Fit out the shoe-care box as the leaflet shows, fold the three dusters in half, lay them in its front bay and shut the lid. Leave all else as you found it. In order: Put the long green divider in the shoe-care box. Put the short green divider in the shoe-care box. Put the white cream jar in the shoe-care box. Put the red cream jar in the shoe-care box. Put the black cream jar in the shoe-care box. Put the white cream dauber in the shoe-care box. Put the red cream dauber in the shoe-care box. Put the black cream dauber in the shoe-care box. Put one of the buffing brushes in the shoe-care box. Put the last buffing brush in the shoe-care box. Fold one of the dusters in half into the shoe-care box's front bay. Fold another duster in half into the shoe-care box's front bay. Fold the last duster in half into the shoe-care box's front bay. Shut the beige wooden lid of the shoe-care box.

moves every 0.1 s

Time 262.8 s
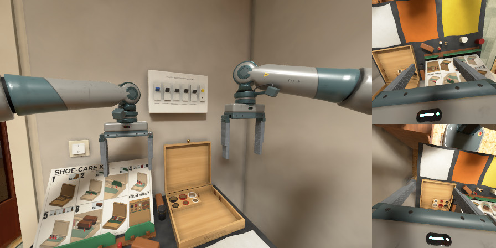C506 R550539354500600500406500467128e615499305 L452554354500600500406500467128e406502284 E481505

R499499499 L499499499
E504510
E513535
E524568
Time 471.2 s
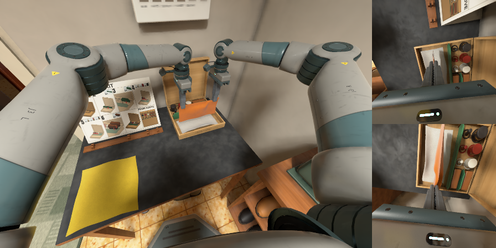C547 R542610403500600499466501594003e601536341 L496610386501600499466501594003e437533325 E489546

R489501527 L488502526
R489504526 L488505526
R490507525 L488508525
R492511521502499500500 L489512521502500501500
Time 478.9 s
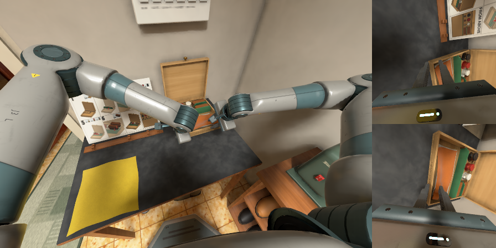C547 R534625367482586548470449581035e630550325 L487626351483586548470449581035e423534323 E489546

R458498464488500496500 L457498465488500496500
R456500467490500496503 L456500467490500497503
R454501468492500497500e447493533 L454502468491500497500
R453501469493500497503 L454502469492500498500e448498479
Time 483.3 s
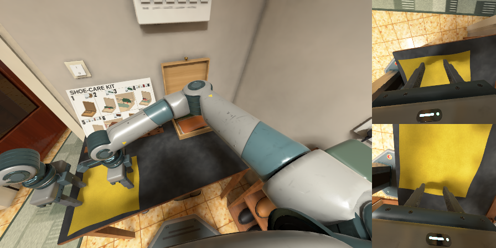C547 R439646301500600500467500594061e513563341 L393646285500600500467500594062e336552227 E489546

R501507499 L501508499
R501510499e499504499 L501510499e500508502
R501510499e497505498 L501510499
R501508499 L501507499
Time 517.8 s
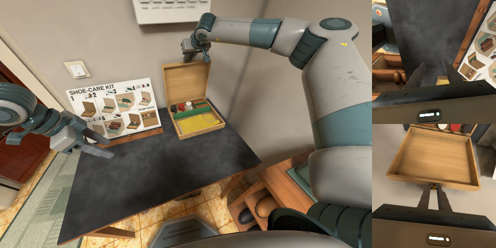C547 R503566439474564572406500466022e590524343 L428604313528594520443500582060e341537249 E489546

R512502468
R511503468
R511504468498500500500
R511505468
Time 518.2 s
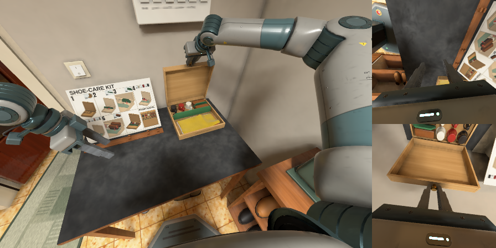C547 R506567429475565571406500466022e598523340 L428604313528594520443500582060e341537250 E489546

R511507468
R511508469498499500500
R511509469498499499500
R511510469
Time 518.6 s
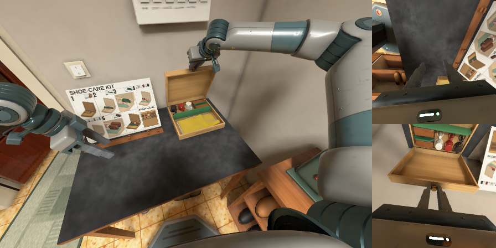C547 R510569419475566570406500466022e605523337 L428604314528594520443500582060e341537250 E489546

R511511470498500499500
R511512470e516502492
R510514471498500500500e514502493
R510515471498499500500
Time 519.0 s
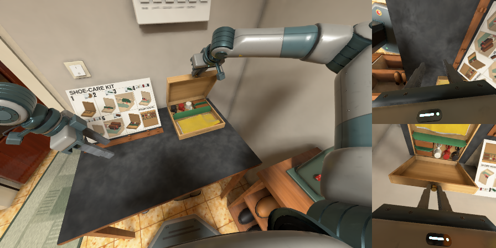C547 R514574409475567570406500466022e610524334 L428604314528594520443500582060e341537250 E489546

R509515473
R509515475
R507512480498500500500
R505509486
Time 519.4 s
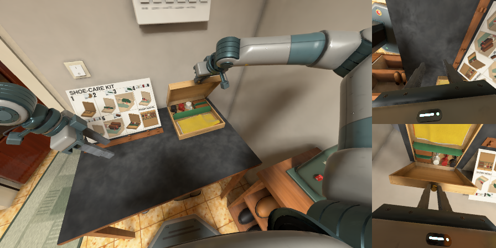C547 R517578401475568569406500466022e615526332 L428604314528594520443500582060e341537250 E489546

R502505492
R501502496
R500500498500500500500
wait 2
R501501497
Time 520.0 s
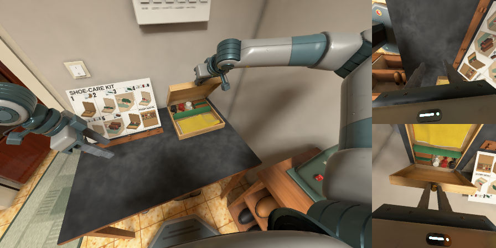C547 R517579400475569568406500466021e616526332 L428604314528594520443500582060e341537250 E489546

R502504494
R504509488
R506513484499500499500
R507517480
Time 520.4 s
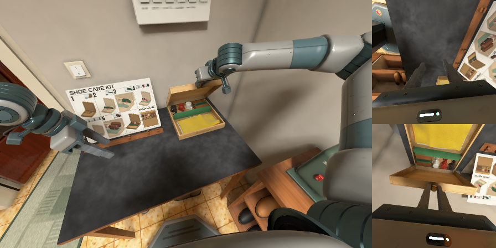C547 R518582397475569568406500466021e617528331 L428604314528594520443500582060e341537250 E489546

R507520478
R507521478
R507522479498499500500
R507523480
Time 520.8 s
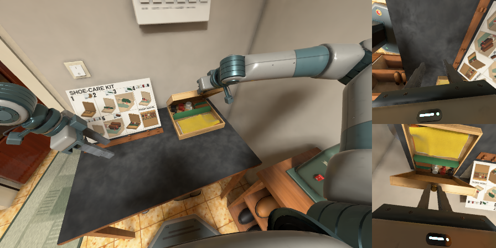C547 R521589390476569568406500466022e620531330 L428604314528594520443500582060e341537250 E489546

R507524480e506510497
R506525481499500500500
R506525482
R506526483498500499500
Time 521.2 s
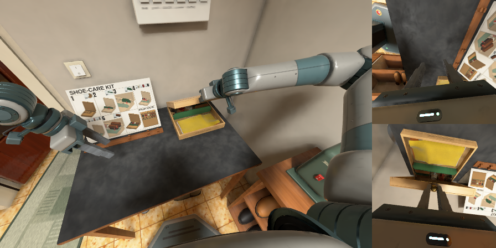C547 R523596383476570567406500466022e622534329 L428603314528594520443500582060e341537250 E489546

R505526484
R505527484
R505528485
R504528486499500500500
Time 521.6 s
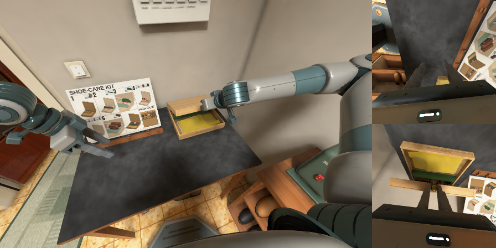C547 R525606378477572566406500466022e624540330 L428603314528594520443500582060e341537250 E489546

R504528487
R504528489
R503529490499499500500
R503529491e500516501
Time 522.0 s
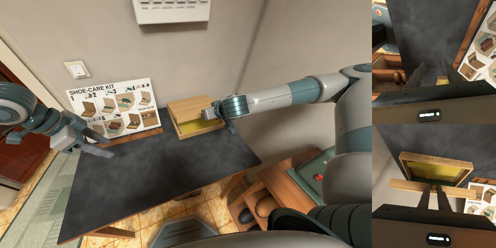C547 R526615374477572565406500466022e625546330 L428603314528594520443500582060e341537250 E489546

R503530491499500500500
R502529493499500500500
R502530493
R502528495499500500500
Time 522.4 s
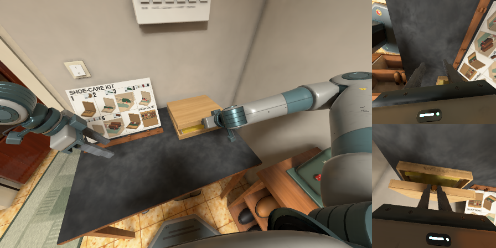C547 R527626371477573564406500466022e624552330 L428603314528594520443500582060e341537250 E489546

R501527496
R501521497499500499500
R500515498
R500507499
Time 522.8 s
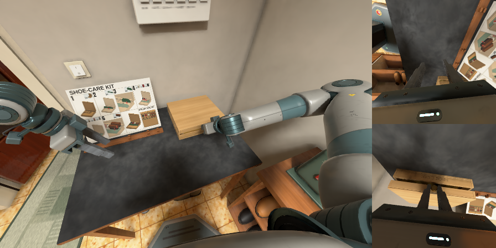C547 R528634370477574563406500466021e624557330 L428603314528594520443500582060e341537250 E489546

hold
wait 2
R500499500
R500500500
R500501500
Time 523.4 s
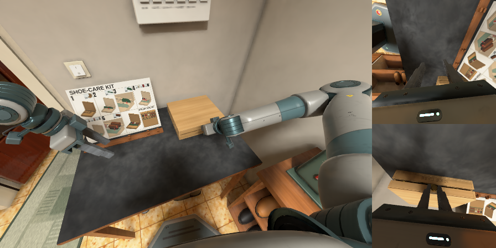C547 R528635370477574563406500466021e624558331 L428603314528594520443500582060e341537250 E489546

R500503500
R500504500
R500504500
R500504500
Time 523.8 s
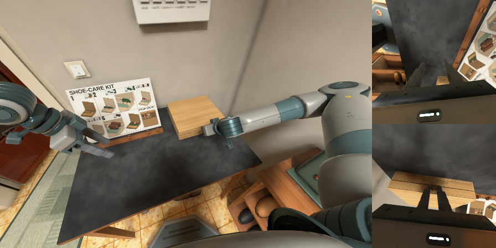C547 R528636370477574563406500466021e624559331 L428603314528594520443500582060e341537250 E489546

R500504500500500500500
R500503500
R500504500
hold
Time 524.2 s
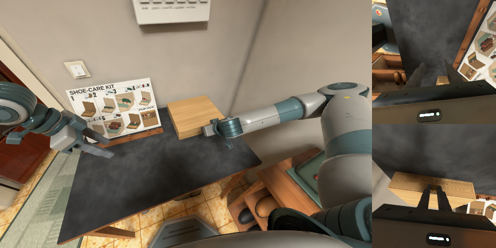C547 R528637370477574564406500466021e624559331 L428603314528594520443500582060e341537250 E489546

hold
R500502499
R500500499499500500525
hold
hold
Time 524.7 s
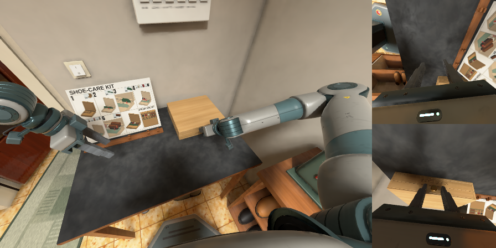C547 R528637370477574563406500466046e624559330 L428603314528594520443500582060e341537250 E489546

hold
R501498499
hold
hold
hold
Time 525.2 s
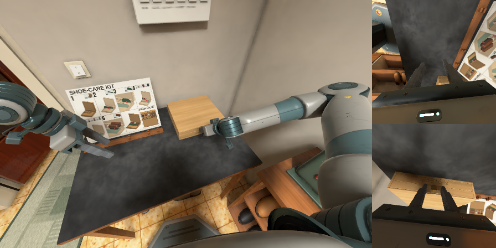C547 R528637370477574563406500466046e624559331 L428603314528594520443500582060e341537250 E489546

R501495496 L500499499500500500512
R503489492500500500504e502491499 L500499499500500500523
R505478487499500500500
R508469483497500499523 L500499499500500500511
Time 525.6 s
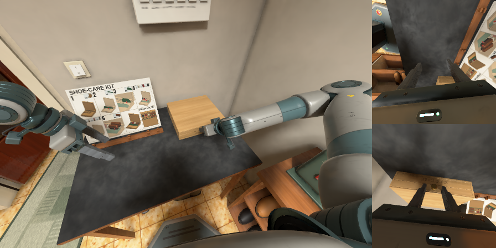C547 R529634368477575563406500466050e625557330 L428603314528594520443500582083e341537250 E489546

R510461482493500497500
R511457483488500495525 L501499499500500500512
R512455485484500494500
R512454486482500494522 L501500499500500500511
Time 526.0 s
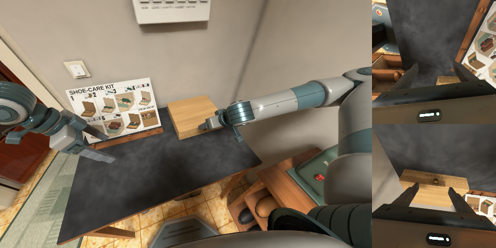C547 R532621363481582554406501466099e628545327 L428603314528594520443500582106e341537250 E489546

R512454487481500494500e501452490
R511457487482500494507 L500499499500500500511
R508465489486500495500
R505475492490500496500
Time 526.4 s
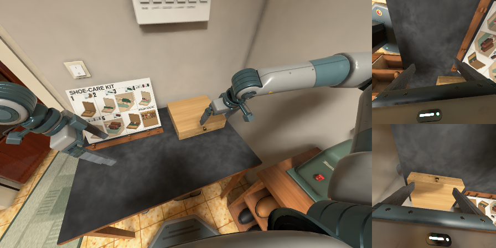C547 R536607359487592537406500466128e628531324 L428603314528594520443500582128e341537250 E489546

R503486495494500498500
hold
R501497499
hold
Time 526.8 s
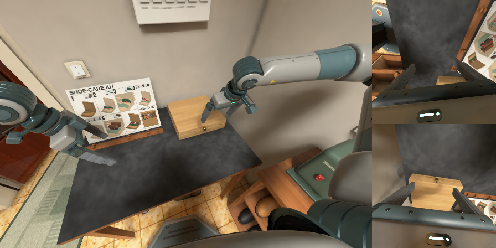C547 R537603358488594532406500466128e628528323 L428603314528594520443500582128e341537250 E489546

hold
hold
hold
hold
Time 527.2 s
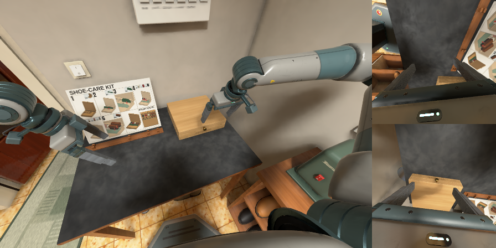C547 R537603358488594532406500466128e628528323 L428603314528594520443500582128e341537250 E489546

hold
hold
hold
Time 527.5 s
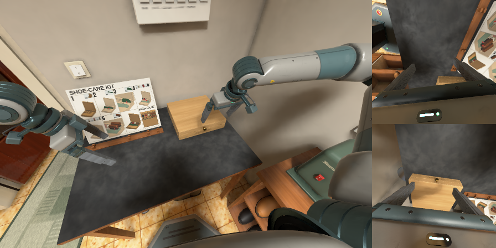C547 R537603358488594532406500466128e628528323 L428603314528594520443500582128e341537250 E489546

hold
hold
hold
hold
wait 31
done
